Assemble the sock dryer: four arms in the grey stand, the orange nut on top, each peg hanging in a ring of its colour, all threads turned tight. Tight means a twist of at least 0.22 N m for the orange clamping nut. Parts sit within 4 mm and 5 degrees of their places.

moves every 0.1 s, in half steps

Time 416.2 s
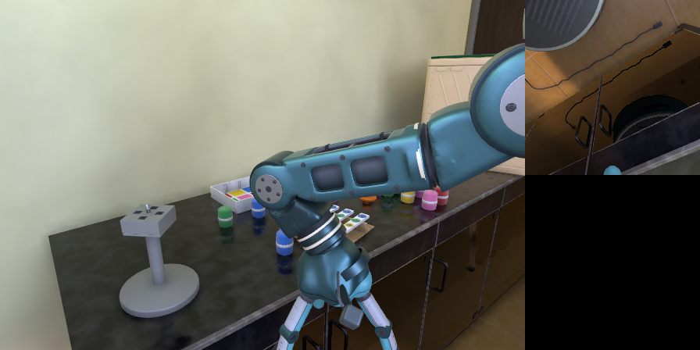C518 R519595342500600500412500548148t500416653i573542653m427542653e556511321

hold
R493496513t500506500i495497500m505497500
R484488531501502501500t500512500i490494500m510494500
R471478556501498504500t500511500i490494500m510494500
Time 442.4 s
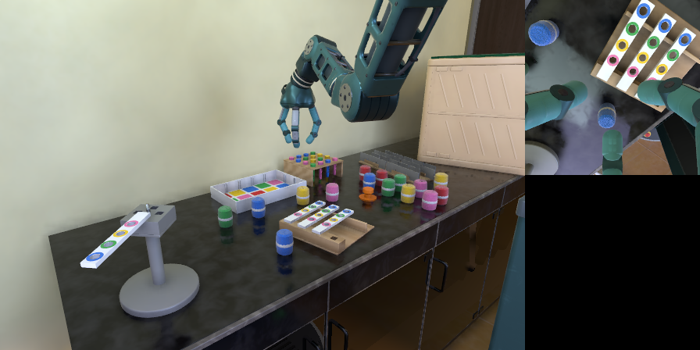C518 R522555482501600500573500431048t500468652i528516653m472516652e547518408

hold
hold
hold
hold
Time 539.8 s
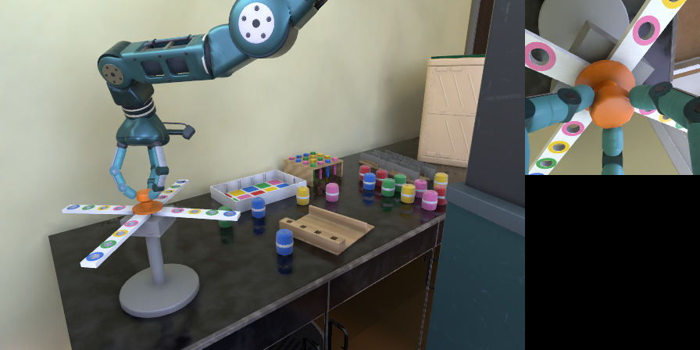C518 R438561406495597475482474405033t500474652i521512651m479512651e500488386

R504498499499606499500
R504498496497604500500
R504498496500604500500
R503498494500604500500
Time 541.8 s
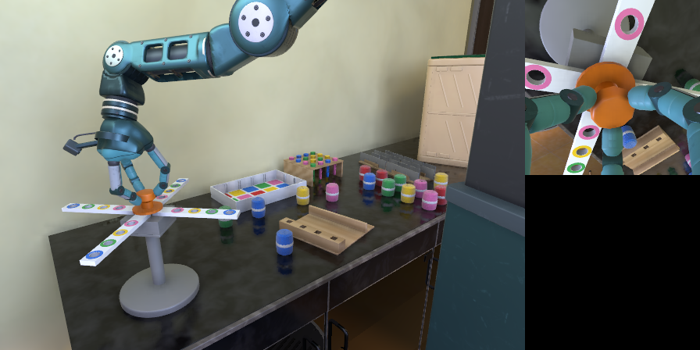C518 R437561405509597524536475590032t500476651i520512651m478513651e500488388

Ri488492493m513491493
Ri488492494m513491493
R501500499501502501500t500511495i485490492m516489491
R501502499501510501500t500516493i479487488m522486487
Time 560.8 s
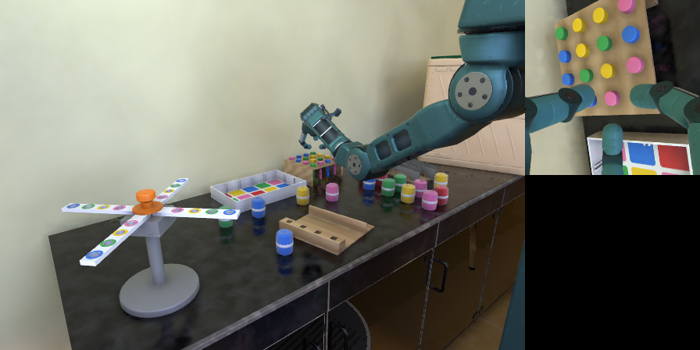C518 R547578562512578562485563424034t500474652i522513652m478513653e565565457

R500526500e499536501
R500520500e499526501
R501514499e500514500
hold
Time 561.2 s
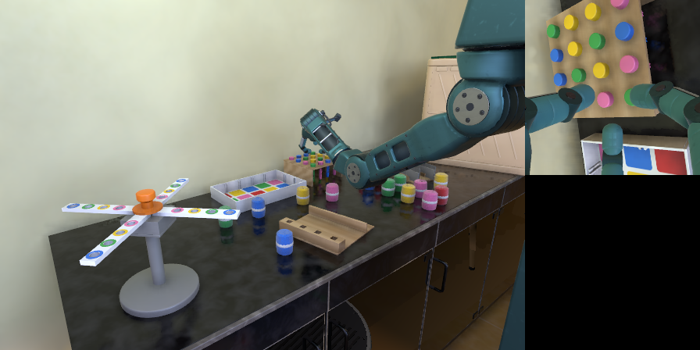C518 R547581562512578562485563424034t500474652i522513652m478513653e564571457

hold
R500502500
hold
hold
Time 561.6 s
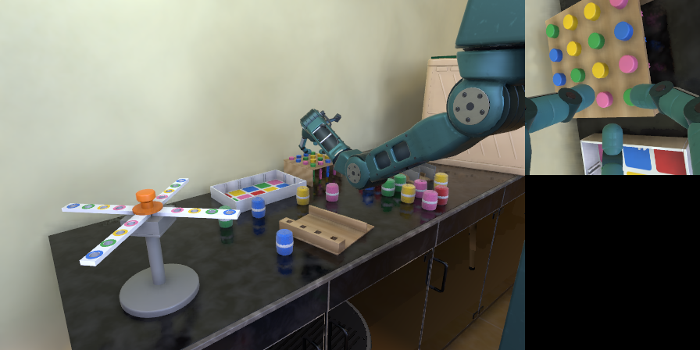C518 R547582562512578562485563424034t500474652i522513652m478513653e564571457

R496510496
R490520493500498500500
R490522493
R491518494500498500500
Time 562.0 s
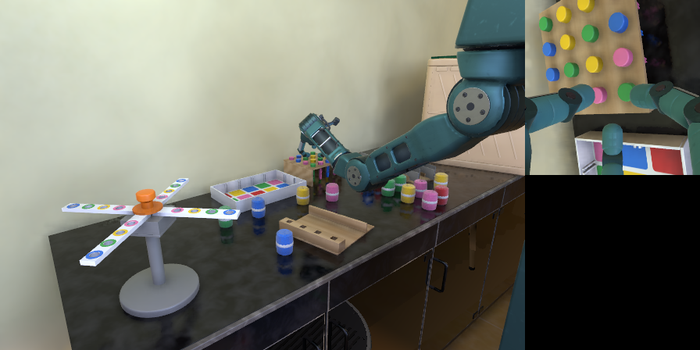C518 R545585561512578562485563424034t500474652i522513652m478513653e564572456

R493514496
R496510496500498500500
hold
R500502500
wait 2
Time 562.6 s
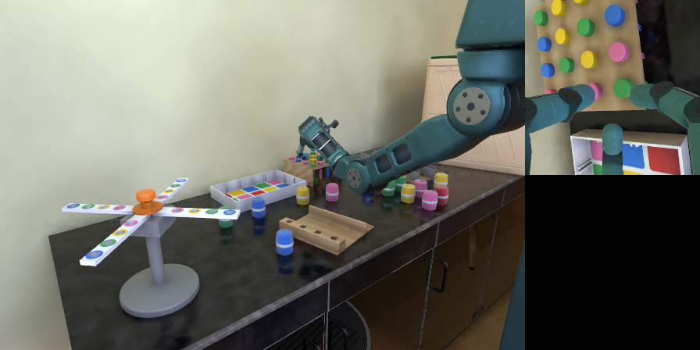C518 R544587560511578562486563423034t500474652i522513652m478513653e564574455

R502510513
R503522525
R506528534
R505526532
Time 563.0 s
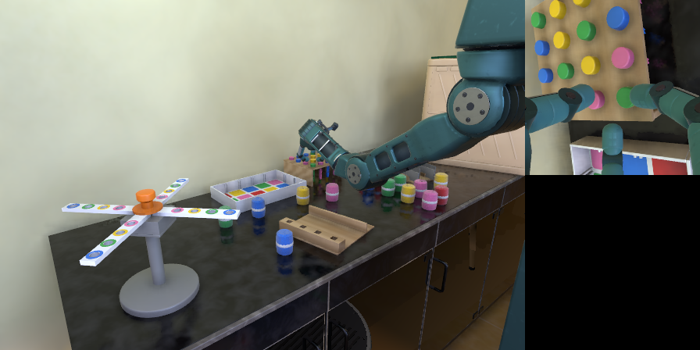C518 R545591564511578562486563423034t500474652i522513652m478513653e565571457

R503526520
R502524507
R500522500
R500518500
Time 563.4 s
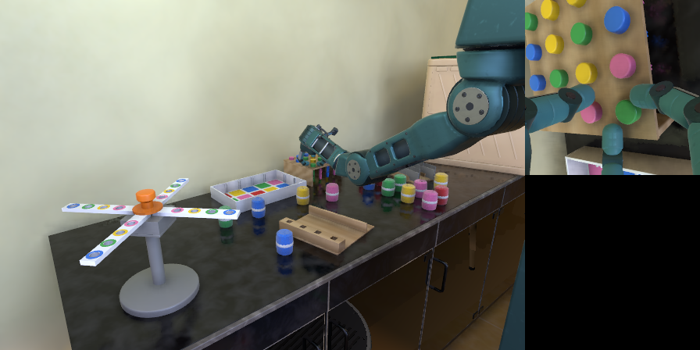C518 R546595567511578562486563423034t500474652i522513652m478513653e565569459

hold
R500506500
Rm499501500
Rt500502500i499499500m502499500
Rt500508500i494496500m507496500
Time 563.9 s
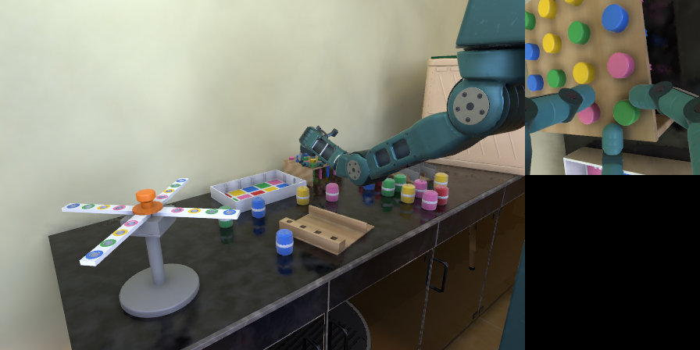C518 R546596567511578562486563424032t500476652i521512652m480512652e565569459

Rt500511500i491495500m509495500
Rt500503499i496498499m504498499
Rt500505497i492495496m508495496
Rt500508495i486492492m514492492
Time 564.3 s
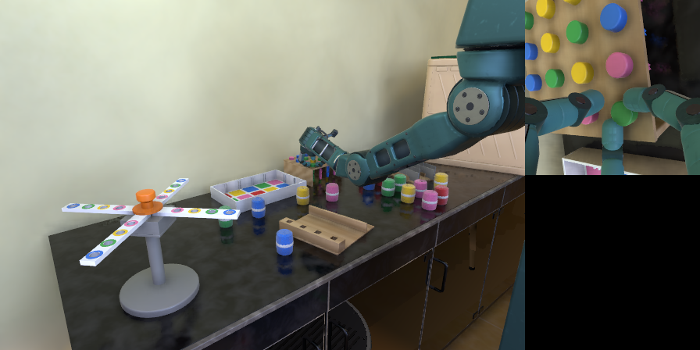C518 R546597567511578562486563423019t500484650i516510652m484509652e565569459

Ri486492492m514492492
Rm514492492
hold
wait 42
R500496500
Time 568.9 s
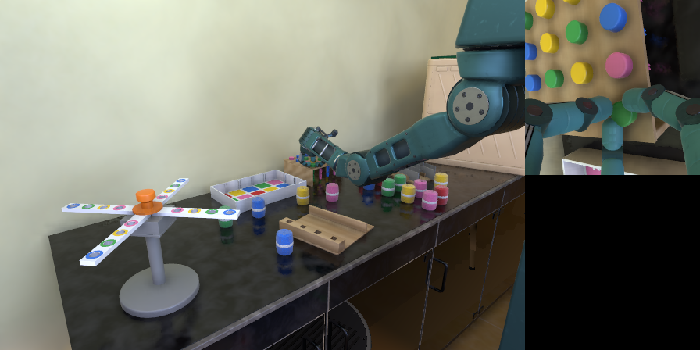C518 R546597567511578562486563423014t500491647i516509651m485509651e565569459

R500492500
R500490500
R500490500
R500490500
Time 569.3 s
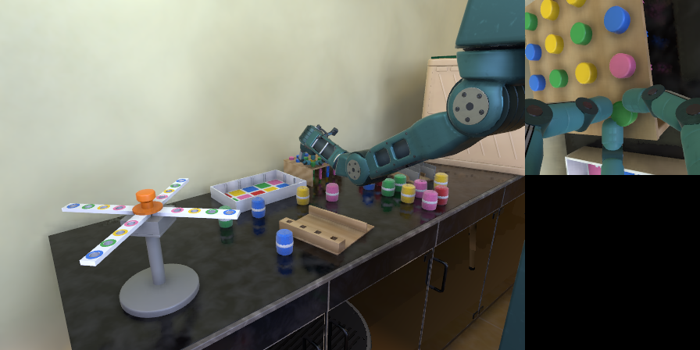C518 R546595567511578562486563423014t500491647i516509651m485509651e565569459

R500490500
R500490500
R500488500
R500476500
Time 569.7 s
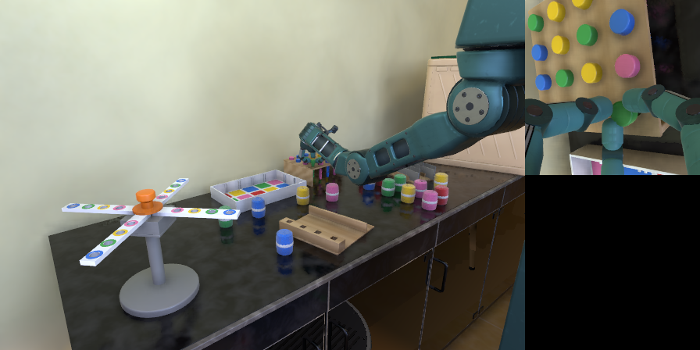C518 R546593567511578562486563423014t500491647i516509651m485509651e565569459

R500464500
R500452500
R500454500
R500468500
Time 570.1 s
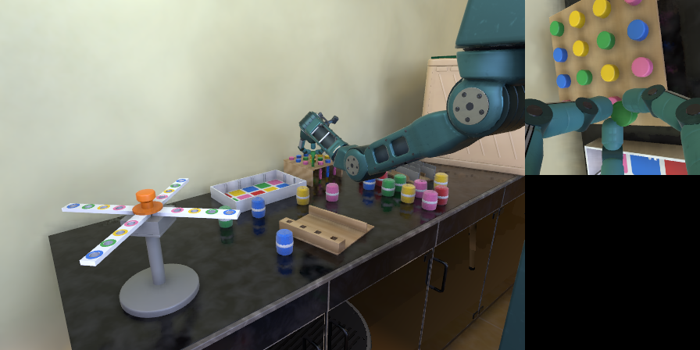C518 R546583567511578562486563423014t500491647i516509651m485509651e564567460

hold
hold
hold
hold
R500480500
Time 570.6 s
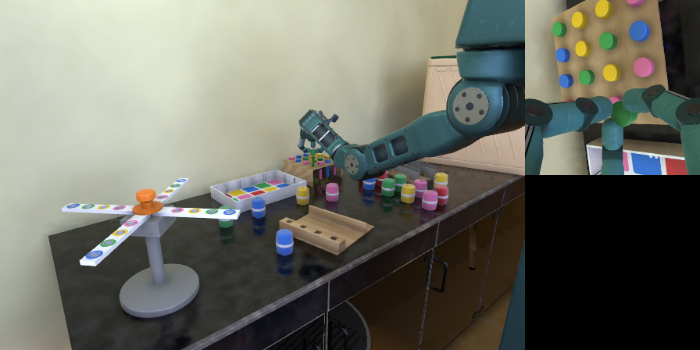C518 R546583567511578562486563423014t500491647i516509651m485509651e564566460

R497458497
R486444483500498500500
R471444464500494500500
R449450437500488500500
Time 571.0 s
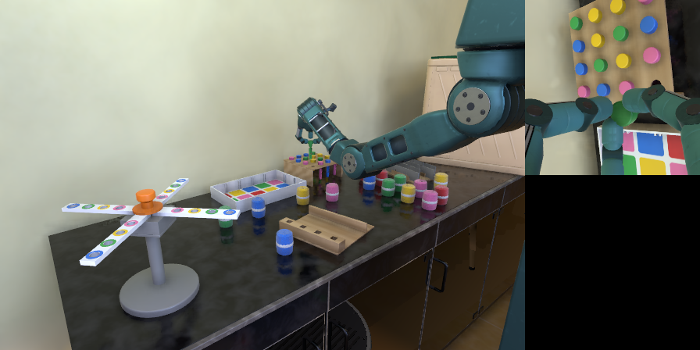C518 R541571562509578562488563423014t500491647i516509651m485509651e562565460

R432458418500482500500
R422468405499480499500
R421472404499480499500
R421474404500478500500
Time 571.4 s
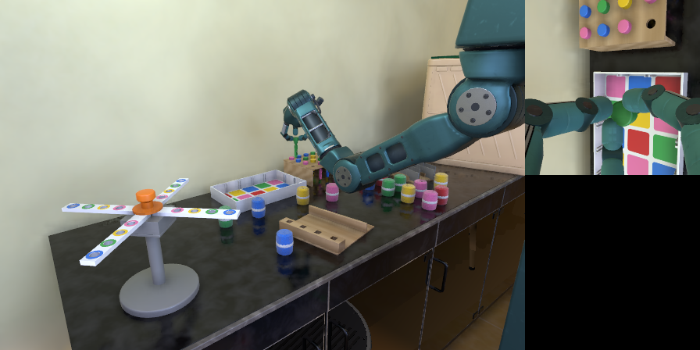C518 R525564543500578563500563422014t500491647i516509651m485509651e556571452

R421476404500476500500
R421476404499476499500
R421474404497476500500
R421474404499476501500
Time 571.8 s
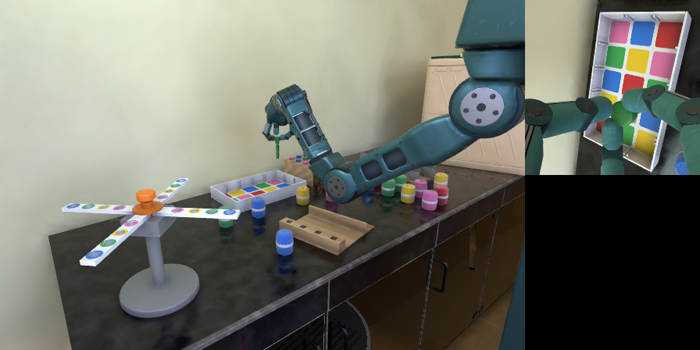C518 R507559523489578562513563423014t500491647i516509651m485509651e548574443

R422476405500476500500
R422476405500474500500
R422474405500474500500
R422474405499474501500
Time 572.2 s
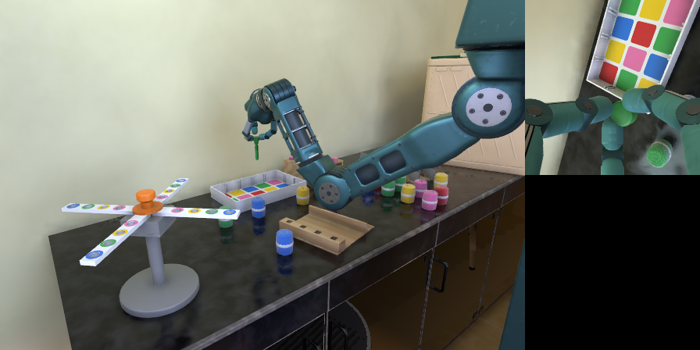C518 R490554503478577559527563428014t500491647i516509651m485509651e540573435

R421474407497472500500
R421474407499472499500
R422474405500474500500
R421474404500474500500
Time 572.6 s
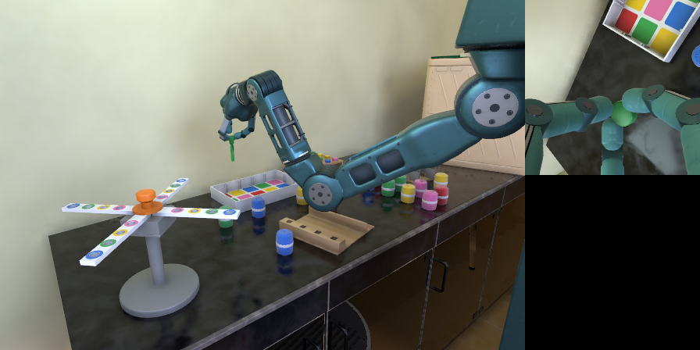C518 R472548484467578554541563434014t500491647i516509651m485509651e532570426

R421474404499472501500
R422476405499472501500
R422478405500474500500
R421482404500474500500
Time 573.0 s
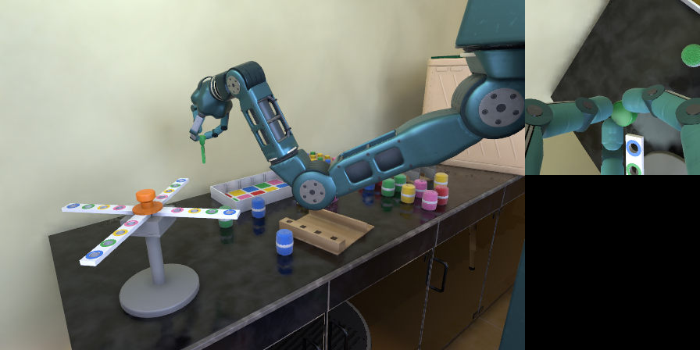C518 R455543464458578546553563443014t500491647i516509651m485509651e525565417

R421486404500474500500
R419490405499476501500
R419494405499476501500
R419496402499476501500
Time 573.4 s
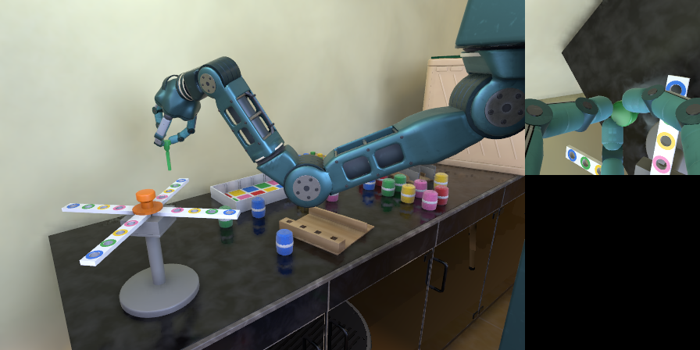C518 R437542444450578538563562453014t500491647i516509651m485509651e519559408

R421498404501478501500
R421498404501478501500
R422498405499480501500
R425496411499482501500
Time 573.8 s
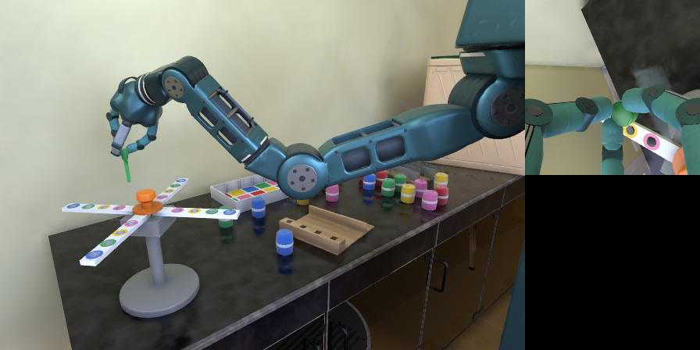C518 R419541423445578530569562463014t500491647i516509651m485509651e515550399

R434496422499484501500
R448496439500486503500
R462498455500490503500
R474500469500494500500
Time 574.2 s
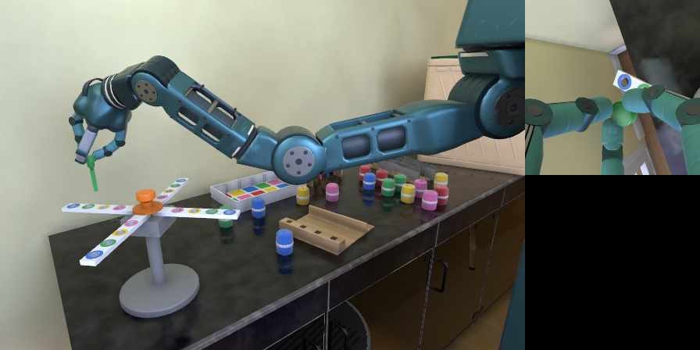C518 R409541411443578525571563469014t500491647i516509651m485509651e512541393

R481498476500496500500
R487498485
R490498490499498501500
R494500494
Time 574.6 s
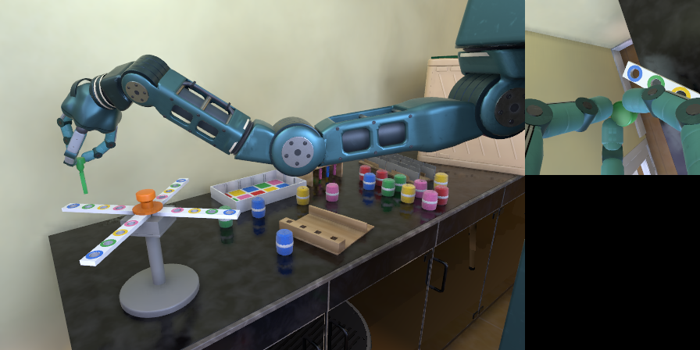C518 R406541408442578524572563470014t500491647i516509651m485509651e511536391

hold
hold
hold
R493512513i485491492m515492492
R486524523501500499500t500501499i484491491m516491491
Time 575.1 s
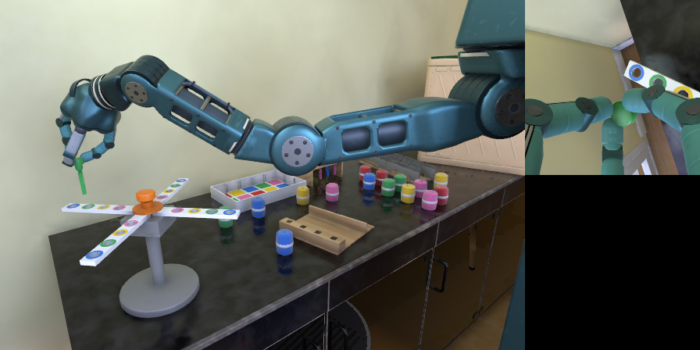C518 R405542408442578524572563470014t500491647i516509651m485509651e511536391

R488532524t500502499
R492530514
R496526504
R499520501
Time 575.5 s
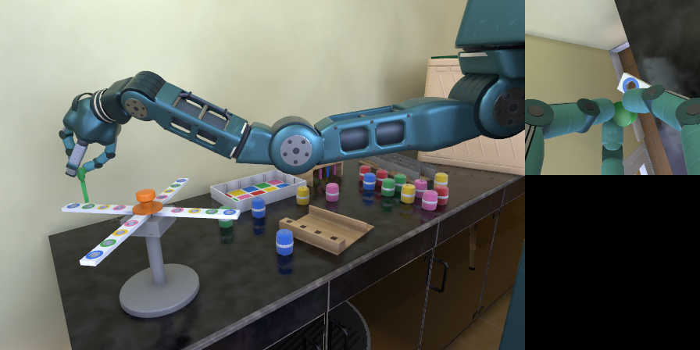C518 R403548412443578524572562470012t500493646i516509651m485509651e511537393

R500520500
R501522501
R500514500
R500504500
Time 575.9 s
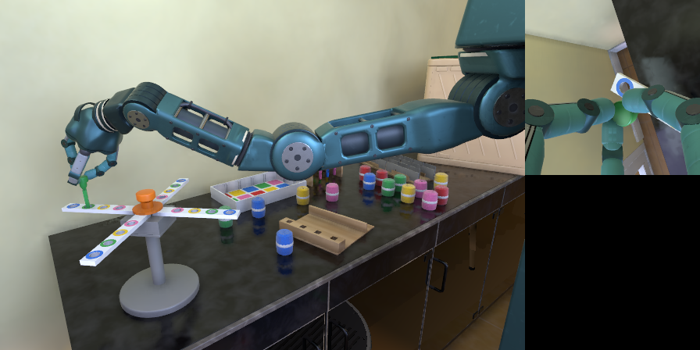C518 R403552412442578524572562470012t500493646i516509651m485509651e512539393

hold
hold
hold
R500522500
R500542500
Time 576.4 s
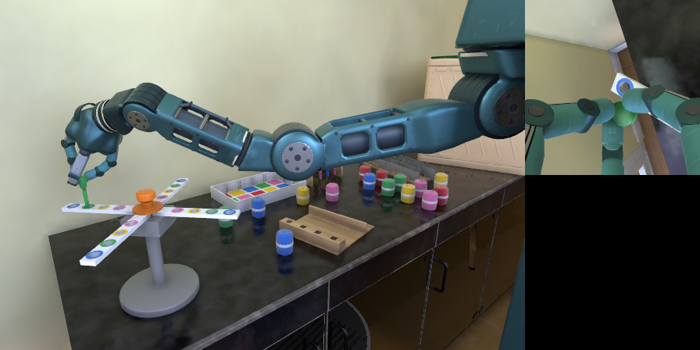C518 R403553412442578524572562470012t500493646i516509651m485509651e512540393

R500552500
R500544500
R500536500
R500526500
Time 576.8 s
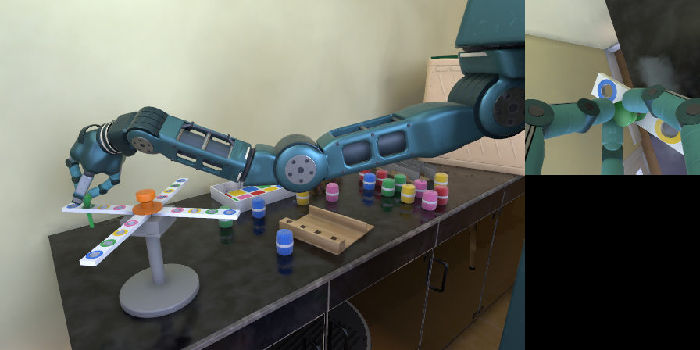C518 R403563412442578524572562470012t500493646i516509651m485509651e513545393

R500522500
R500520500
R499522501
hold
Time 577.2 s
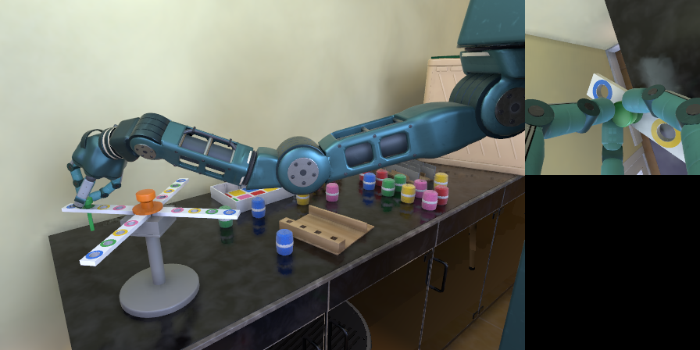C518 R403564412441577524572563471012t500493646i516509651m485509651e513546393

hold
hold
hold
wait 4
R499518501
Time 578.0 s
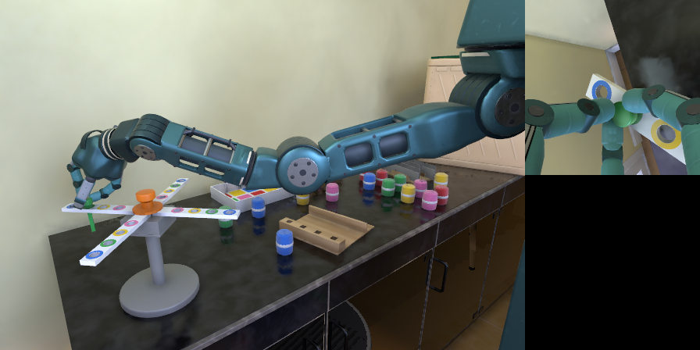C518 R403565412442577524572563471012t500493646i516509651m485509651e513546393

R497520500
hold
hold
hold
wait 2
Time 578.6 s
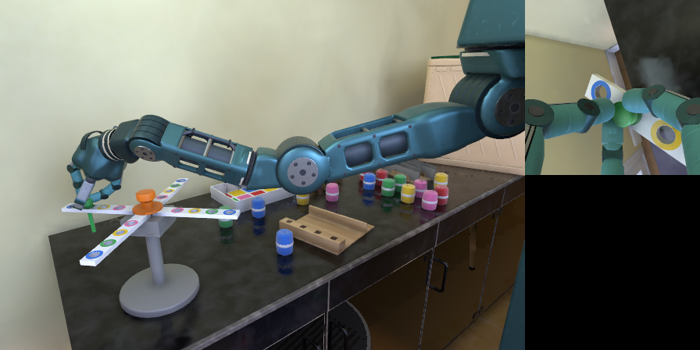C518 R403565412442578524572563471012t500493646i516509651m485509651e513546393

R499518501
hold
hold
R497518500
hold
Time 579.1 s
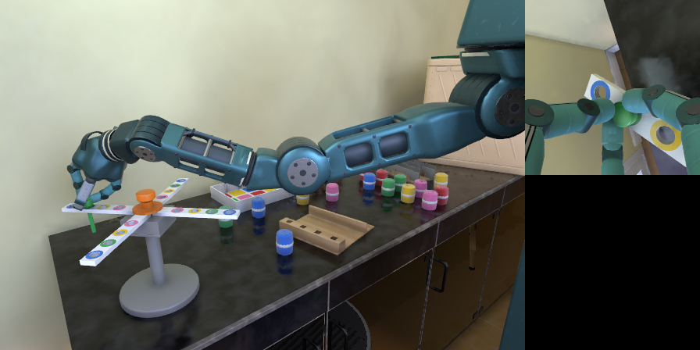C518 R403565412442578524572563471012t500493646i516509651m485509651e513546393

R497518500
hold
hold
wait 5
R497518500
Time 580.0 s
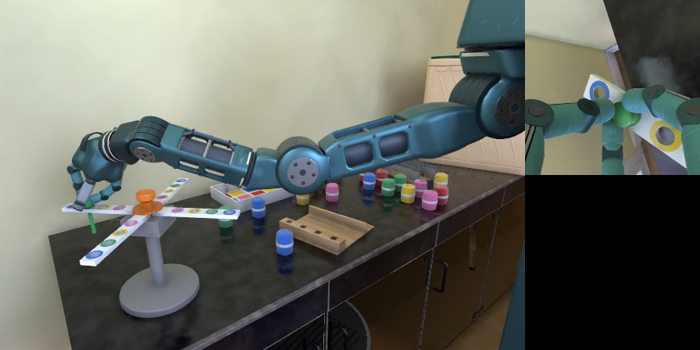C518 R403566412442578524572563470012t500493646i516509651m485509651e513546393

R496520501
hold
hold
hold
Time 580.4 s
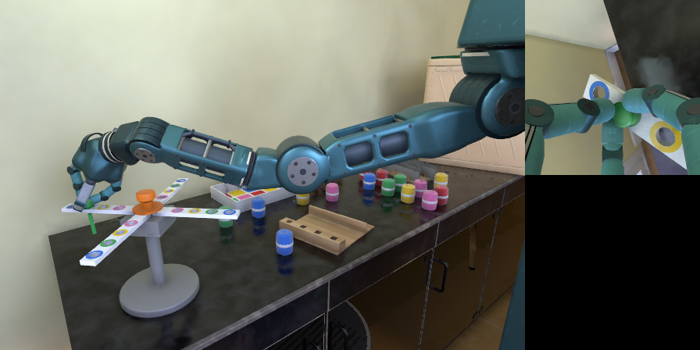C518 R403566412442578524572563471012t500493646i516509651m485509651e513546394

hold
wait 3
R499518501
R496520501
hold
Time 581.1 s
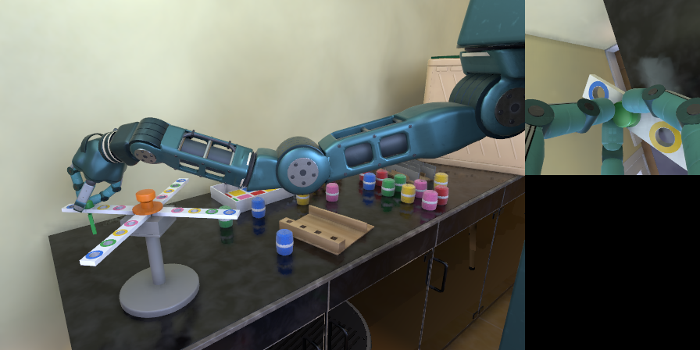C518 R403566412442578524572563471012t500493646i516509651m485509651e513546394

hold
hold
hold
R499508501
R500500500t500499500
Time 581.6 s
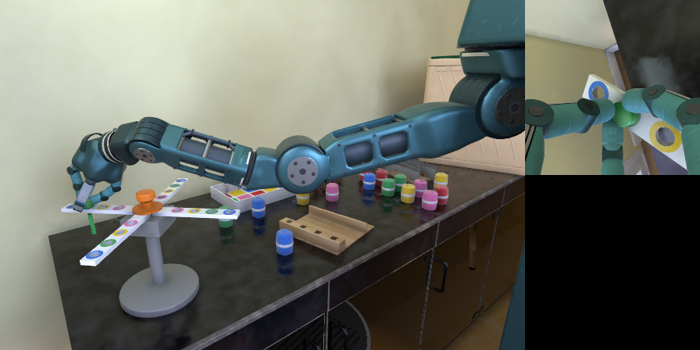C518 R403566412442578524572563470012t500493646i516509651m485509651e513546394

R499500501t500495502i489494495m510494495
Rt500488505i499499499m500500499
Rt500484505i505503501m494504501
Rt500487504i506504501m493504501
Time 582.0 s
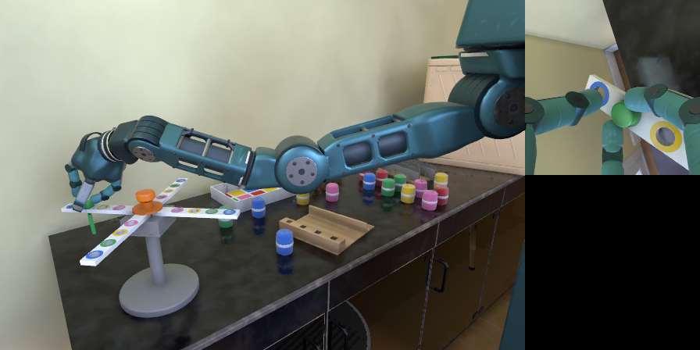C518 R403566412442578524572562470025t500479651i519511651m482510651e513546394

Ri506504502m493504502
R500498500i503502501m493504502
R500480500m496502501
R503458503m499500500
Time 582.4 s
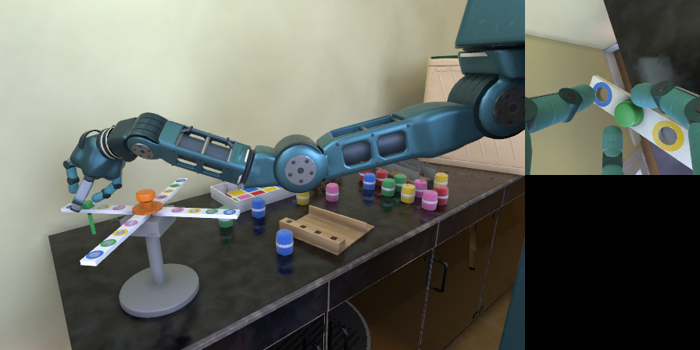C518 R403563412442578524572562470036t500475652i523513653m476514653e513545394

R519446521500502500500m501499500
R538448542500506500500
R562464568499510499500
R579482585499514499500
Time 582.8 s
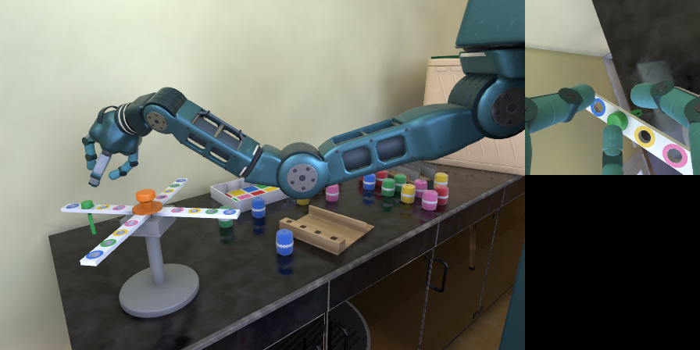C518 R412554422444578527571562466036t500474653i523513653m477513653e515550397

R587494595500516497500
R588498596500516497500
R588504596499518496500
R588510596499520496500
